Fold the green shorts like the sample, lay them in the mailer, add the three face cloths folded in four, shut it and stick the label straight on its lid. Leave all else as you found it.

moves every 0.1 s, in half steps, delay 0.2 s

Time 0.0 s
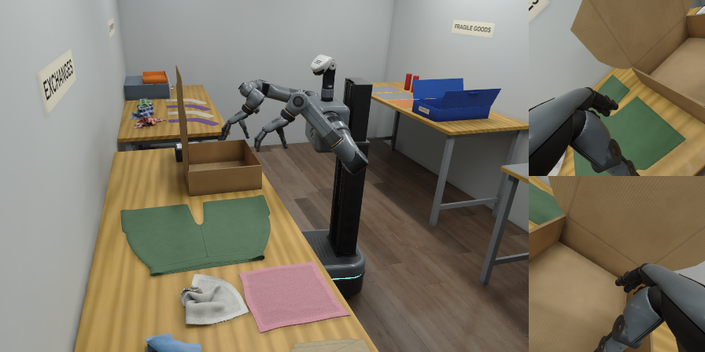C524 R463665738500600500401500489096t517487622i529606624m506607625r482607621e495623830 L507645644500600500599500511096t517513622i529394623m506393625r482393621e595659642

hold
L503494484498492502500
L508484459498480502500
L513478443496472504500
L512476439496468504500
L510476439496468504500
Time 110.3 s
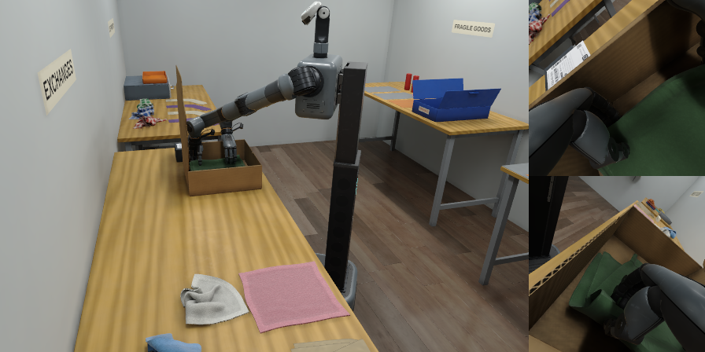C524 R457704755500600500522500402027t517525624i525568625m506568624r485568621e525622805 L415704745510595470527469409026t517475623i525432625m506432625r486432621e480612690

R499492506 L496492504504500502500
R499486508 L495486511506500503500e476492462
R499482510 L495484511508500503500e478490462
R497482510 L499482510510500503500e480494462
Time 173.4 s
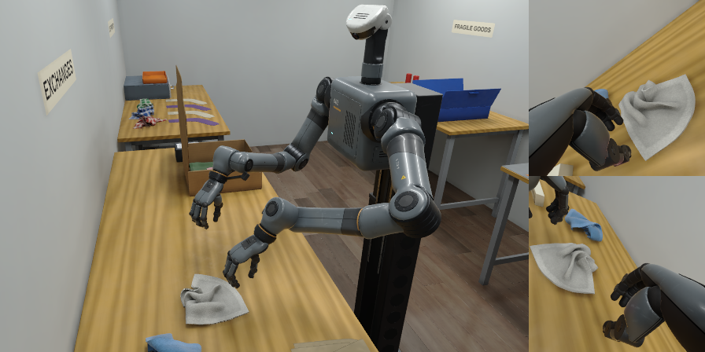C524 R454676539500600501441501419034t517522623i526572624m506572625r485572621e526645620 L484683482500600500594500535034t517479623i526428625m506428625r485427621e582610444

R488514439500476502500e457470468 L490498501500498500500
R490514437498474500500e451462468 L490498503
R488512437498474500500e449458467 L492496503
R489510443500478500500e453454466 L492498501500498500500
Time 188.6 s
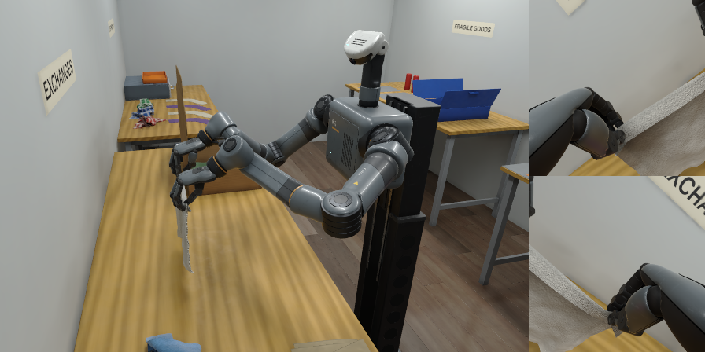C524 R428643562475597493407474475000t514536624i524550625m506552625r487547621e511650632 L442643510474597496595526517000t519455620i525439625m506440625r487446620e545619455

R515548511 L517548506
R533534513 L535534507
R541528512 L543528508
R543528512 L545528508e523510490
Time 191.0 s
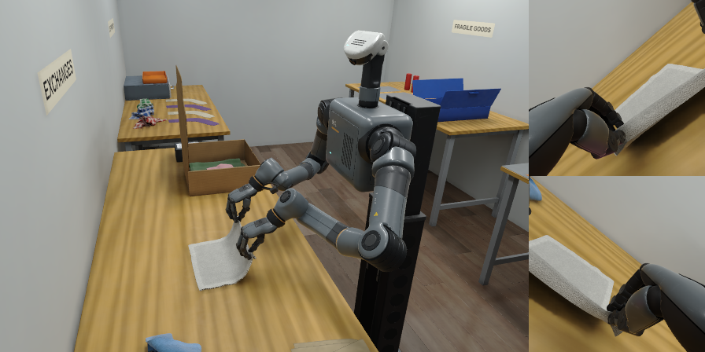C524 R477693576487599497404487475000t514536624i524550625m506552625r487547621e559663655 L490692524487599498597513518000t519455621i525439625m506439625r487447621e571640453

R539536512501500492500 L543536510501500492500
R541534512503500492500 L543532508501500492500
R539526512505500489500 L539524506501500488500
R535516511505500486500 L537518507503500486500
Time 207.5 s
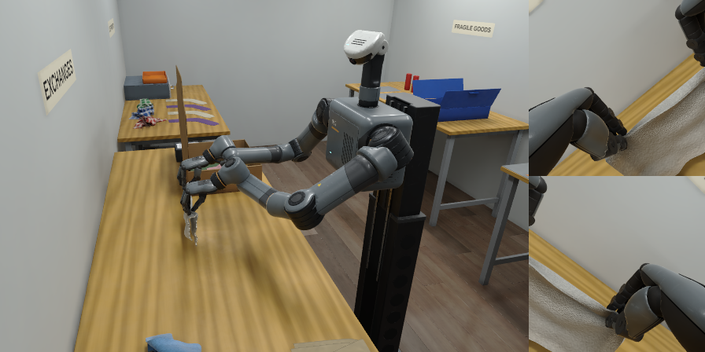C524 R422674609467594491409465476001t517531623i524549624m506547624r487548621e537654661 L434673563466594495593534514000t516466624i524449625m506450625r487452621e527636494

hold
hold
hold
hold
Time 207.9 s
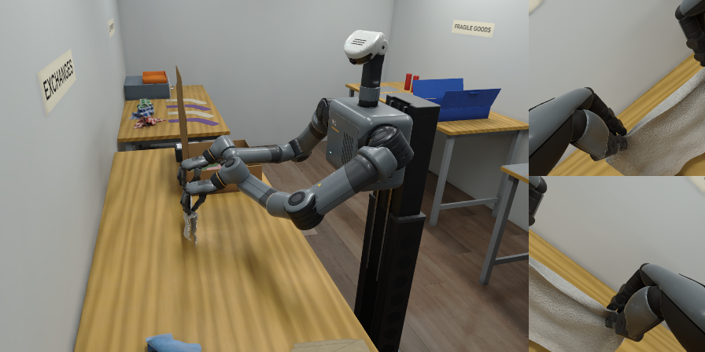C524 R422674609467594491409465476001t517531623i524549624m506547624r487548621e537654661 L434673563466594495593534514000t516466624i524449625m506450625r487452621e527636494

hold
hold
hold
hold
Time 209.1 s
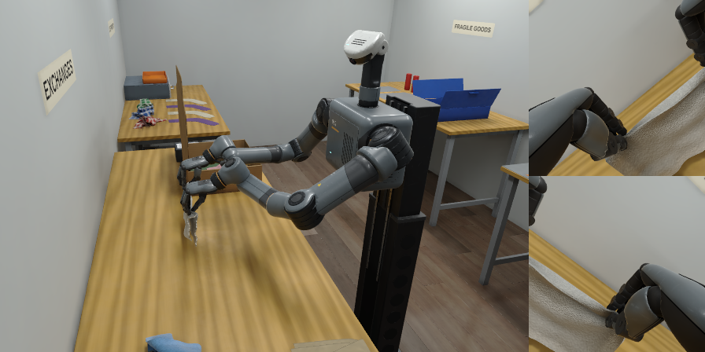C524 R422674609467594491409465476001t517531623i524549624m506547624r487548621e537654661 L434673563466594495593534514000t516466624i524449625m506450625r487452621e527636494

R509524507 L509524505
R511528509 L511528507
R511528511 L513528507
R519524510 L521524508500500502500
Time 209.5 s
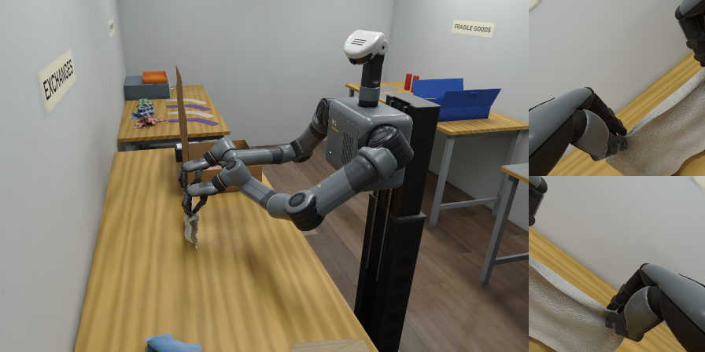C524 R423678610467594491409465476001t517531623i524549624m506547624r487548621e540655661 L436677564466594495593534514000t516466624i524449625m506450625r487452621e528638495

R529518509500500502500 L529520507e509510493
R535514511498500504500 L535518507500500502500
R535516511 L535516507498500504500
R533518511500500502500 L535516509
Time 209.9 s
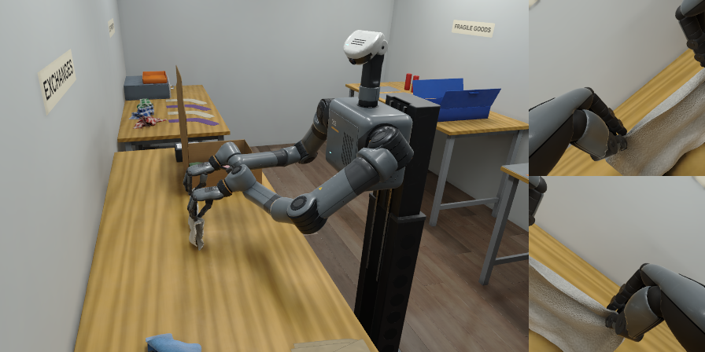C524 R429682612465593490410464476001t517531623i524549624m506547625r487548621e547657662 L441681566465594495593535514000t516466624i524449625m506450625r487452621e530641494

R533518509500500502500 L533518509500500502500
R533522509498500504500 L533524507500500504500
R531526509498500504500 L533526507498500504500
R531526509498500504500 L531526507498500504500e510512499
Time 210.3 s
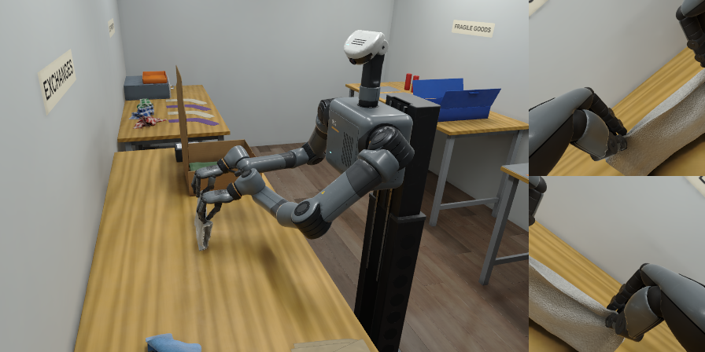C524 R436686614463592490411462476001t517531623i524549624m506547625r487548621e556658662 L448686568462592495591538514000t516466624i524449625m506450625r487452621e534644494

R531526509498500504500 L531528507498500504500e510510499
R531528509498500504500 L531530507498500504500e512514501
R531528509500500504500 L531528507498500504500e514514501
R531528509500500504500 L531528505498500504500e514514501
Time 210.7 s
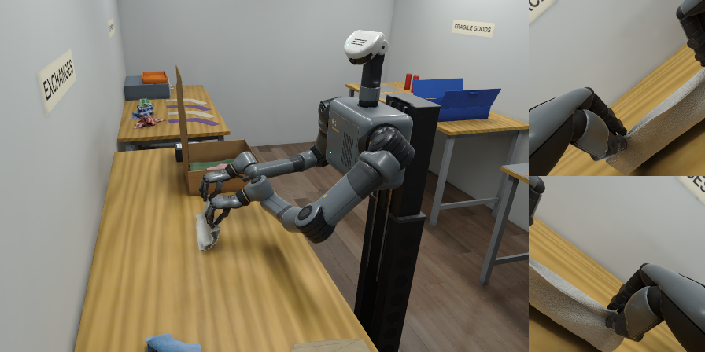C524 R442692616460591489412459477001t517531623i524549624m506547625r487548621e565660661 L455691570459591494590541514000t516466624i524449625m506450625r487452621e536647494

R531528509499500506500 L531528507498500504500e514514503
R533528509 L533528509498500504500e514514503
R535526511498500504500 L537526509500500504500
R535524511498500504500 L537524509500500504500
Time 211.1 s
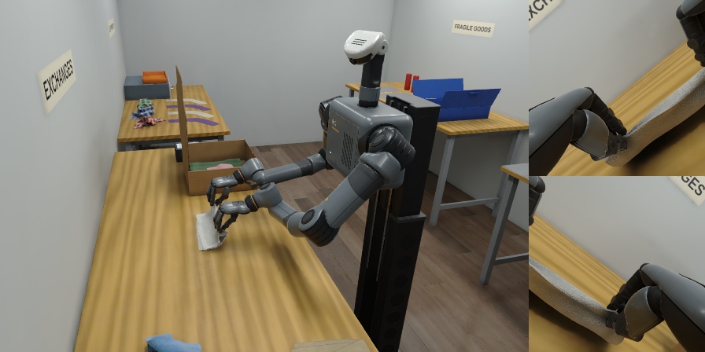C524 R449698617457590489413456477001t517531623i524549624m506548625r487548621e574661658 L462697572456590494589544513000t516465624i524449625m506450625r487452621e539650495

R535524511498500504500 L537524509498500504500
R535524511498500504500 L537526507498500504500
R537526511498500504500 L537526507498500504500
R537524511501500506500 L537524509498500504500e511510507
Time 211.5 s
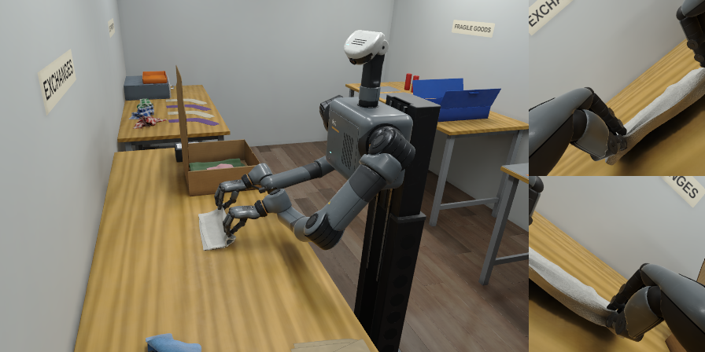C524 R457703620454588487415453478001t517531623i524549625m506548625r487548621e584661655 L470703574453588494587547513000t516465624i524449625m506450625r487452621e543654495

R533522511498500504500 L533522509498500504500
R521514508498500502500 L520516504
R506506503
hold
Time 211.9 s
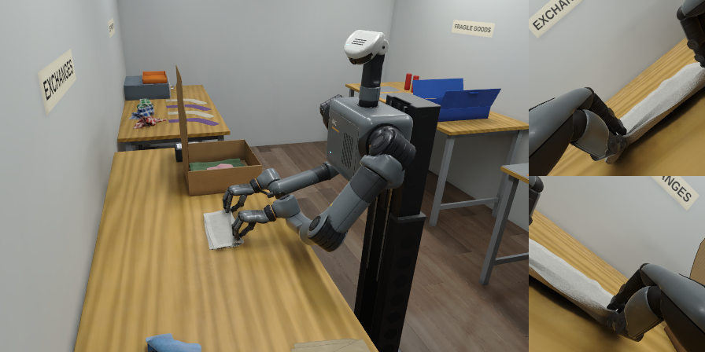C524 R464707621452587487416450478001t517531623i524549625m506548625r487548621e591660651 L477707575450587493586550513000t516465624i524449625m506450625r487452621e545656497

hold
Rt504533486m500490494 Lt505464483
Rt503524491i499488494m500497496r500505500 L500500498t504474489i499513494m500504496r500495501
R500500502t501506498i501506500m500512500r499513501 L500500498t502495497i500496499m500491499r499490500
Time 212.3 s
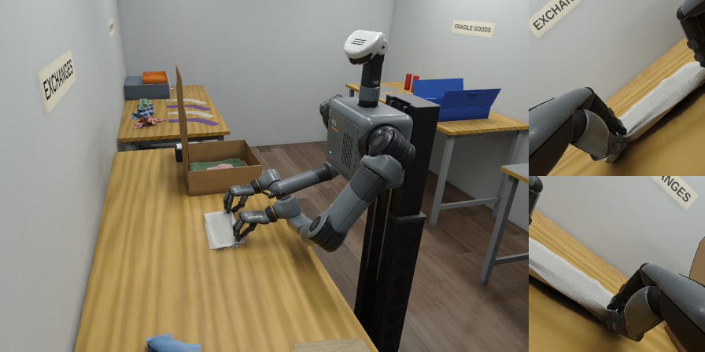C524 R464708621452587487416450478001t517531623i524549625m506548625r487548621e591660651 L477707576451587493586550513000t516465624i524449625m506450625r487452621e545656497

Rt500493500i502519500m500516500r499516500 L500500498t501510500i501484501m500485500r498481500
Rt500490501i502519500m500519500r498517500 Lt501513500i502483500m500487499r499486500
Rt500488501i502516499m500513500 Lt500514500i502484498m500487499r499492499
Rt500495501i501506500m500506500 Lt500506500i501494499m500493500r499494500
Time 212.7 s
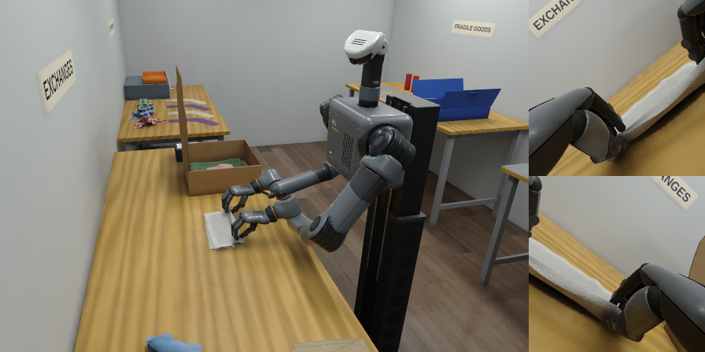C524 R464708622452587487416450478020t517528623i525565625m506564624r486564621e591660651 L477707575451587493586550513019t517471623i525435626m506436625r486435621e545656497

Rt500499500i500501500 Lt500501500m500497500
Li500502500
Ri500499500 Lr500499500
R502498500i500499500 Li500501500
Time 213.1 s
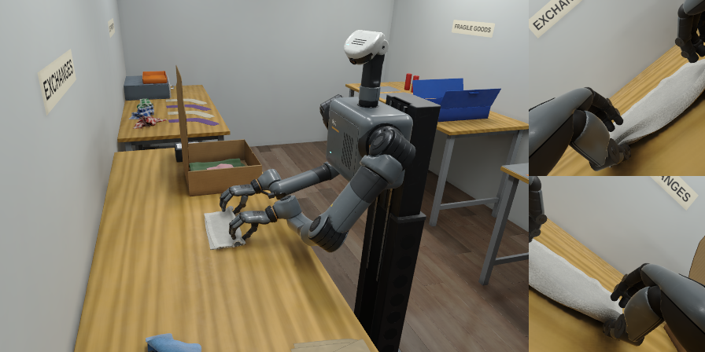C524 R464708622452587487416450478031t517523623i526571625m506570624r485570621e591660651 L477707575451587493586550513031t517477623i526430624m506429624r485430621e545656497

L502498500
R502500500
R502500500 L502500500
R504500502 L504500502
R512496503502500498500 L513496505500500498500
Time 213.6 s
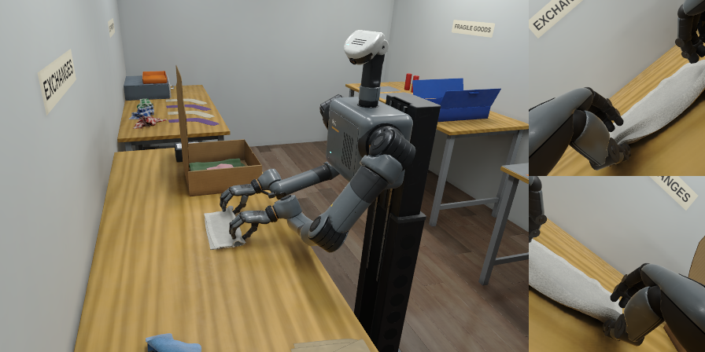C524 R464707622452587487416450478031t517523623i526570625m506570624r485570621e591660651 L477707575451587493586550513030t517477623i526430625m506429624r485430621e545656497

R523494506 L523494506
R527492508502500496500 L529492507502500496500
R527490508501500494500 L528490501501500494500
R527476506503500490500 L524476478503498488500
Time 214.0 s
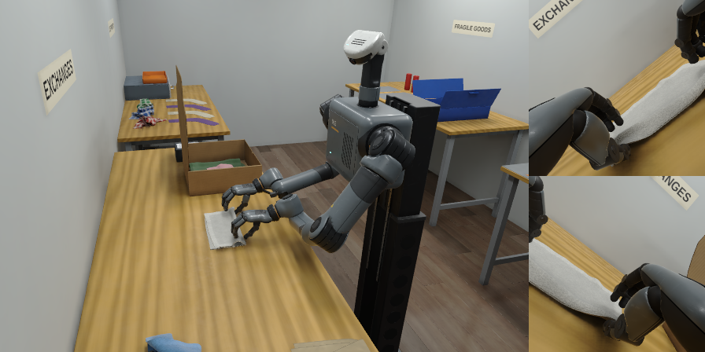C524 R468707622453587487416451478031t517523623i526570625m506570624r485570621e595657653 L480706576452587493586549513030t517477623i526430625m506429624r485430621e547657496

R526460504504500484500 L522460452504494480500e509488447
R526452500504500482500 L522452438504494476500e510484439
R526452500504500482500 L524450435504494476500e515484440
R526452502506500479500 L524450437504494476500e519486444
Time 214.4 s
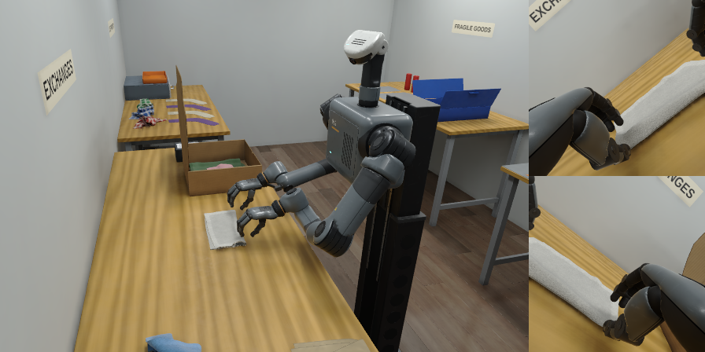C524 R474700624462592490411460477030t517523623i526570625m506570624r485570621e597650662 L486700570463593494591538516030t517477623i526430625m506429624r485430621e549655486

R524454500506500481500 L521454444504494478500e518486452
R514472499503500490500 L513472465
R504492500 L505490487500498496500
hold
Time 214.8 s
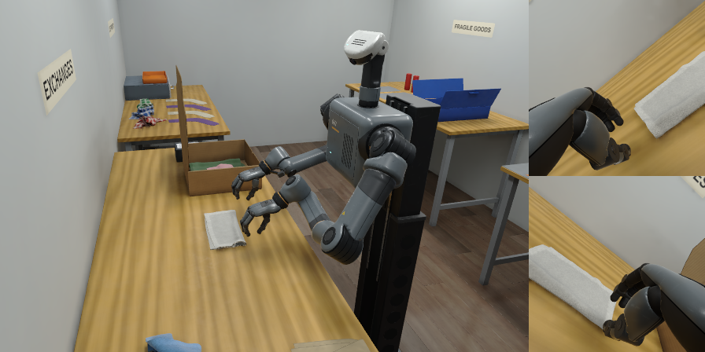C524 R480690623474596493407473475030t517523623i526570625m506570624r485570621e595643671 L491690557479598496595521521030t517477623i526430625m506429624r485430621e553653476

hold
R495490470502492496500t500498500i500502500m500502500r500502500 L496496462500498498500t500502500i500498500m500498500r500498500
R490482441503486494500 L495490422502496496500
R489480427503486494500e433512516 L495488408501494494500e538464432
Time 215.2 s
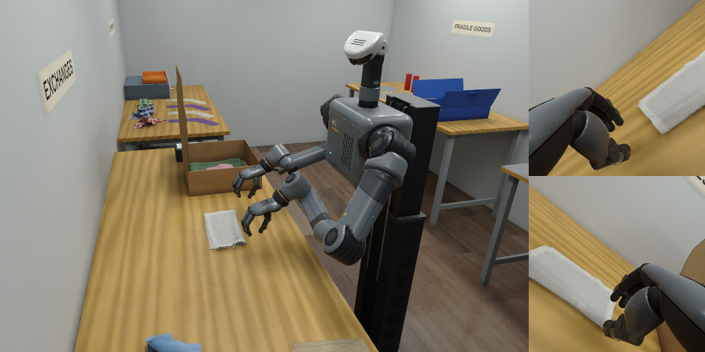C524 R480690623475597493407474475031t517523623i526570625m506570624r485570621e593643672 L492689555480598496596520521030t517477623i526430625m506429624r485430621e554652474

R489480427503486494500e429512513 L497486408502494496500e536460434
R490480431503484494500e426516507 L498484410502494496500e540458438
R490480433501484492500e424518499 L498486412501494494500e545456442
R488478433501484492500 L496486410501494494500e545450446
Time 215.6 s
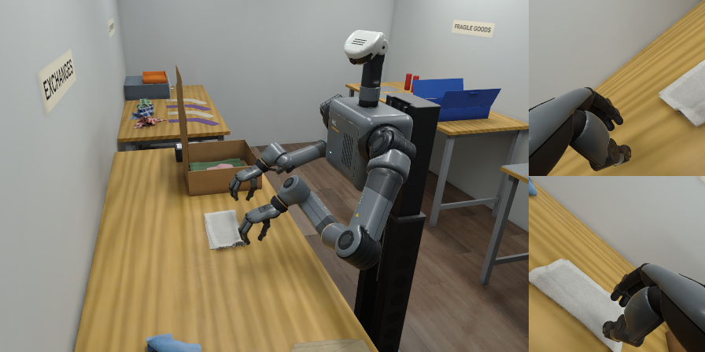C524 R477686607481598494409480464034t517521623i526572625m506572624r485572621e577646674 L491687535484599496595517526034t517479623i526428625m506428624r485428621e563643459

R488480431503484494500 L495486408500494496500e544446450
R489480429503484494500 L497486408500496496500
R489480429503484494500 L496486410502496496500
R490480431503484494500 L496486412502494496500
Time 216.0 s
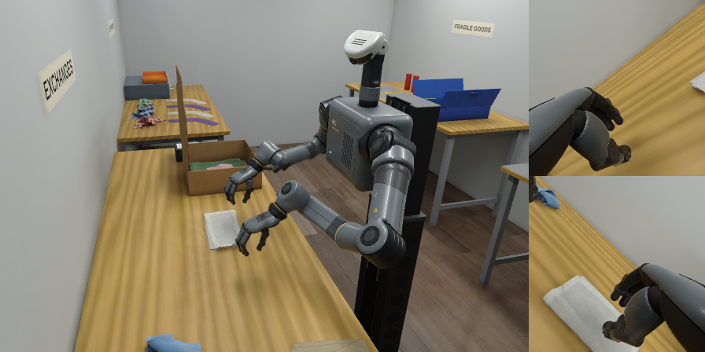C524 R475682592487599494413486453034t517521623i526572625m506572624r485572621e560650672 L490684515488599497595513530034t517479623i526428625m506428624r485428621e573632448

R490480431501484494500 L498488412501494494500
R491484421501484494500 L496490416e536434475
R494490410502484496500 L497494420500500498500
R493492408502484498500 L497496420500502498500
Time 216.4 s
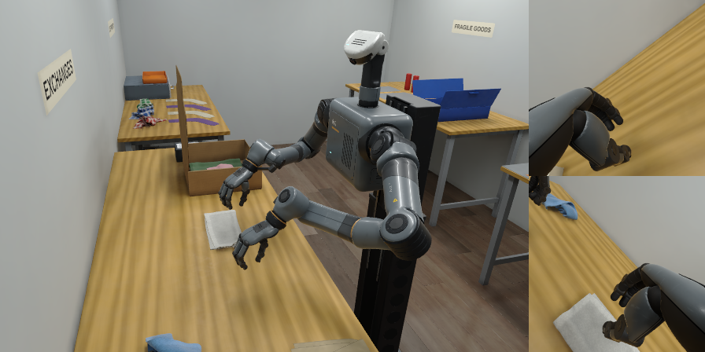C524 R472677577493600495419491442034t517521623i526572625m506572624r485572621e542654664 L489681496492600498594508533034t517479623i526428625m506428624r485428621e582618441

R493492408502484500500 L499496420502504496500
R495490408502484500500 L499496422
R495490408500484498500 L497496422500502498500
R493492406500484498500 L497496424500502498500
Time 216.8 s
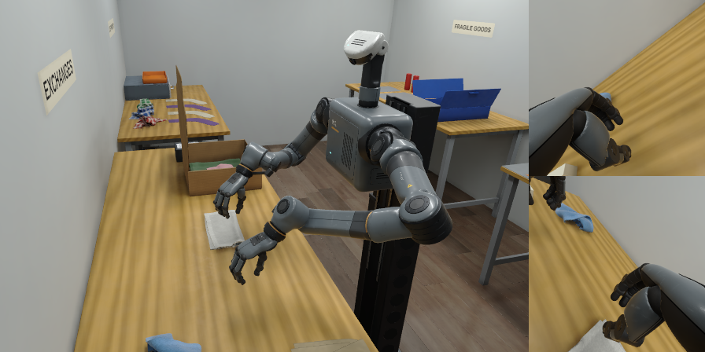C524 R471676556495600496426494433034t517521623i526572625m506572624r485572621e527656649 L488680478494600498595506531034t517479623i526428625m506428624r485428621e589606439

R493492406502484500500 L497496422502502498500
R493492408502484500500 L497496422502502498500
R493492408502486498500 L497496422500504498500
R495492408500486498500 L499496422500504498500
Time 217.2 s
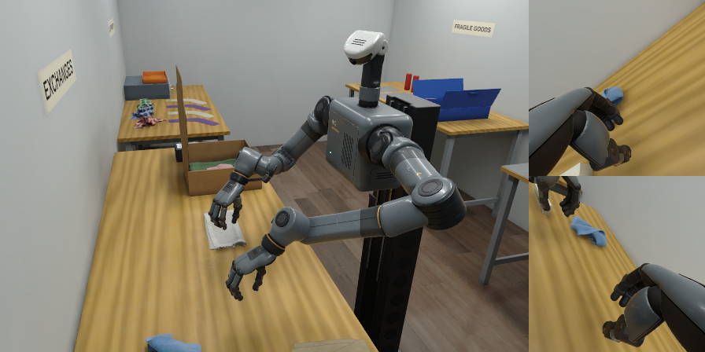C524 R469674535497600498435496424034t517521623i526572625m506572624r485572621e516655632 L487680461496600499595504529034t517479623i526428625m506428624r485428621e593598439

R493492408500484500500 L499496422500502498500
R494492410502484500500 L497496422500502498500
R493490408502484498500 L497496422502502498500
R495492408500484498500e469452429 L499496422502502496500
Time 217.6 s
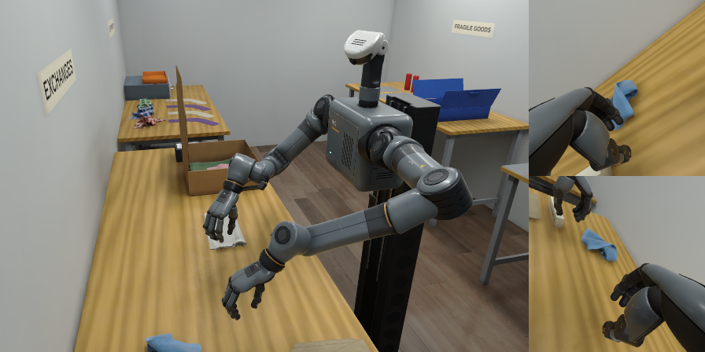C524 R467673515499600499444498417034t517521623i526572625m506572624r485572621e508650615 L487679443498600500596502527034t517479623i526428625m506428624r485428621e594594439

R496494414500486500500e461438443 L497496428
R495496450500492500500e473454468 L498498458
R497498486
L500496502
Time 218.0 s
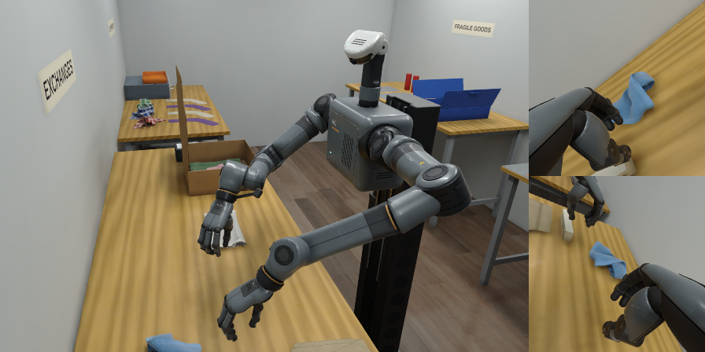C524 R466671496500600501454500411034t517521623i526572625m506572624r485572621e502639602 L486679427500600501597500526034t517479623i526428625m506428624r485428621e592593439

R500498504498500500500
R501498506 L498500502t500501500i500499500r500499500
R505498528500506500500 L484512505500490500500
R509498553500514500500 L471522509500478500500
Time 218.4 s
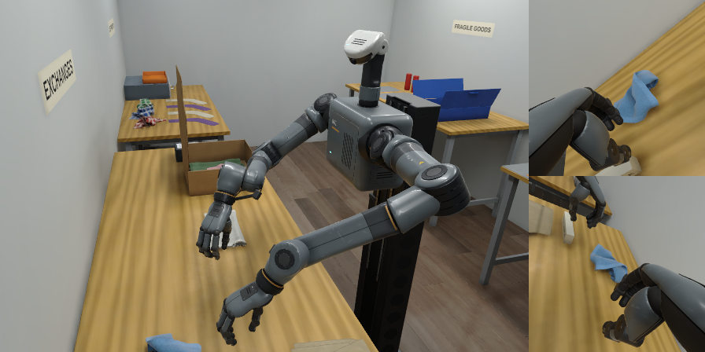C524 R466671496500600500454500411034t517521623i526572625m506572624r485572621e502639602 L486678427500600500597500526034t517479623i526428625m506428624r485428621e592593439

R512496567500516500500 L463524515500472500500e470542499
R514496569500516500500 L463524517500472500500
R514496567500516500500 L463524515498474500500
R514496563500516498500 L465524513498474500500
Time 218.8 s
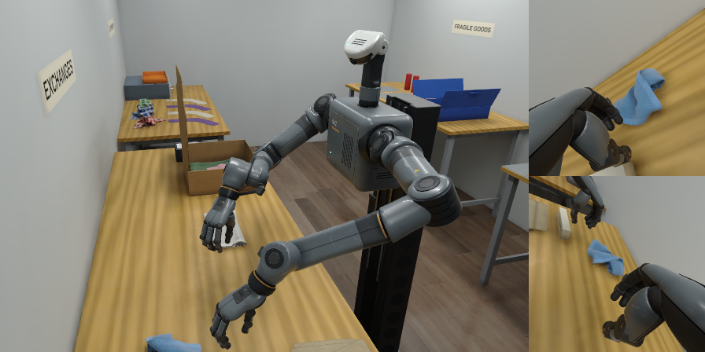C524 R468670507500600500446500416034t517521623i526572625m506572624r485572621e504644614 L479683429500600501591500541035t517479623i526427625m506428624r485427621e586602438

R516496563500518498500 L463524511500472500500
R516496565502518500500 L463524513500472500500
R514496567502516500500 L465524515500474500500
R514496567500516498500 L465524513498474500500
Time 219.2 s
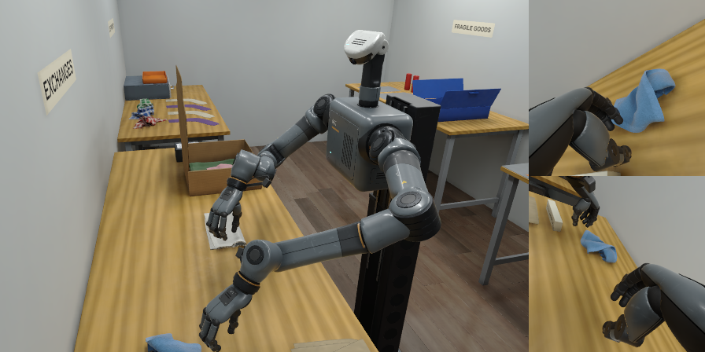C524 R472669521500600499435499424034t517521623i526572625m506572624r485572621e508649625 L471688432500600501581499559035t517479623i526427625m506428624r485427621e577612440

R518498567500518498500 L469522509498478500500
R525500570502522500500 L474520506500482502500
R527500572502522500500 L478520504500482502500
R527500572500522500500 L478520506498482500500
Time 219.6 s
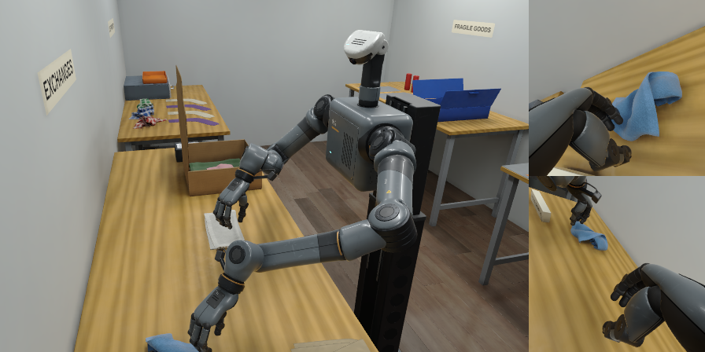C524 R476669536500600499426499433034t517521623i526572625m506572624r485572621e514652637 L464693435500600500569499573035t517479623i526427625m506428624r485427621e569620444

R527500572500522500500e535504553 L476518506498484500500
R527500572502522498500e535500553 L476518506500484500500
R525500572502524498500 L478520504500484500500
R524500566502522500500 L478518504500484500500
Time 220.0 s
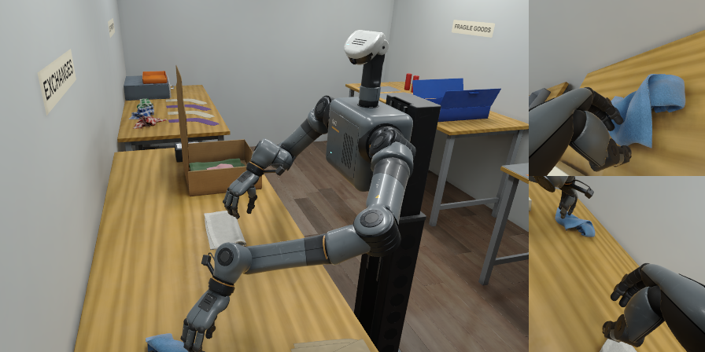C524 R482668552499600499415499447034t517521623i526572625m506572624r485572621e523653649 L459698436500600500559500581035t517479623i526427625m506428624r485427621e561626449

R516502541502512500500 L486510503500490500500
hold
hold
R500500498500500500500
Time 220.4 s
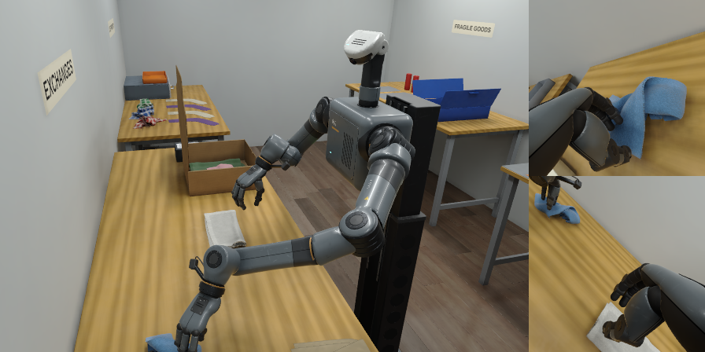C524 R487669564500600500409500458034t517521623i526572625m506572624r485572621e530653656 L455701437500600500551499586035t517479623i526427625m506428624r485427621e557628452

hold
hold
hold
hold
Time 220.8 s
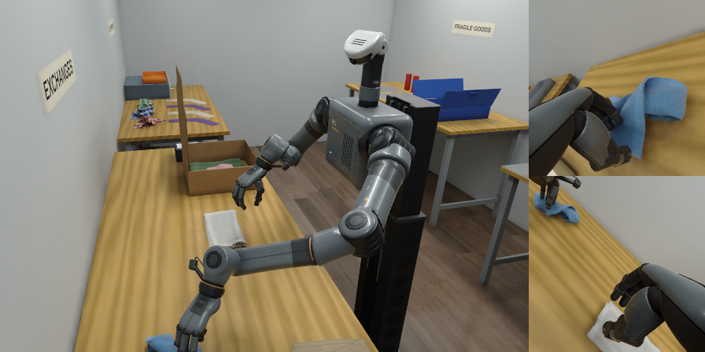C524 R487669563500600500409500458034t517521623i526572625m506572624r485572621e530653656 L455701437500600500551499586035t517479623i526427625m506428624r485427621e557628452

R500498500 L502500500
hold
hold
hold
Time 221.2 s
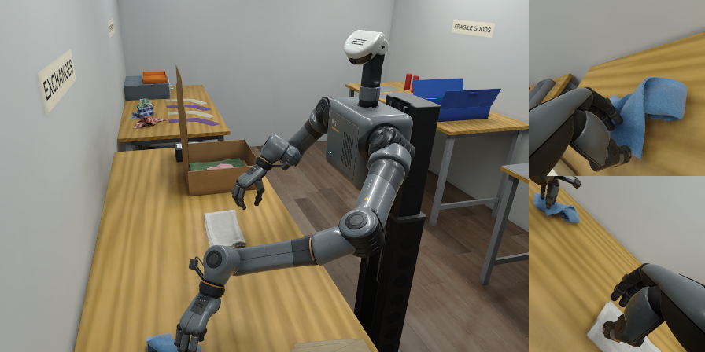C524 R487668563500600500409500458034t517521623i526572625m506572624r485572621e529653656 L456701437500600500551499586035t517479623i526427625m506428624r485427621e557628452

L498514500
L496528500
L494536503
L496534500e489510511
